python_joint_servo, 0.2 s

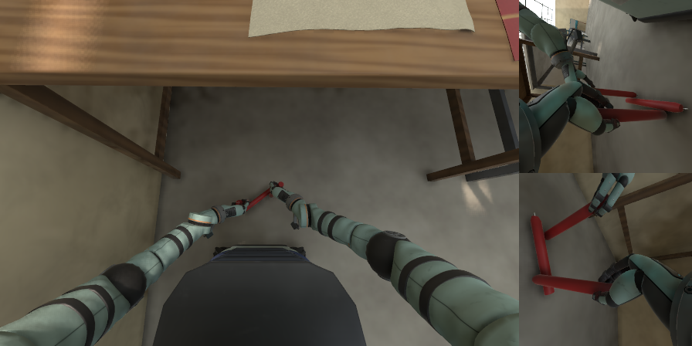R joints 45 15 -72 37 -101 -28 126, 460 -77 172, 47 -7 -88, 42 89 16, 17, tips 12 24 104, 18 53 105, 4 55 105. L joints 31 13 -37 43 -50 27 -5, 398 78 168, 49 -11 -87, -2 99 -14, 17, tips 14 -22 104, 18 -52 106, 4 -51 105. Torso joints 5. Base. Head 0 46. Camera 325 0 1014, 23 0 -97, 0 -100 0
right.servo_j([0.793, 0.262, -1.249, 0.645, -1.761, -0.486, 2.204])
right.gripper.move(0.017)
right.move_thumb(0.012, 0.024, 0.104)
right.move_index(0.018, 0.053, 0.105)
right.move_middle(0.004, 0.055, 0.105)
left.servo_j([0.548, 0.227, -0.639, 0.745, -0.864, 0.469, -0.095])
left.gripper.move(0.017)
left.move_thumb(0.014, -0.022, 0.104)
left.move_index(0.018, -0.052, 0.106)
left.move_middle(0.004, -0.051, 0.105)
torso.move(0.005)
base.move(0.000, 0.000, 0.000)
head.move(0.001, 0.799)

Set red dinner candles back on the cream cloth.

right.servo_j([0.798, 0.250, -1.250, 0.621, -1.763, -0.502, 2.222])
right.gripper.move(0.002)
right.move_thumb(0.014, 0.038, 0.101)
right.move_index(0.017, 0.045, 0.102)
right.move_middle(0.004, 0.050, 0.103)
left.servo_j([0.558, 0.235, -0.673, 0.739, -0.878, 0.479, -0.076])
left.gripper.move(0.002)
left.move_thumb(0.015, -0.037, 0.100)
left.move_index(0.017, -0.042, 0.102)
left.move_middle(0.004, -0.048, 0.103)
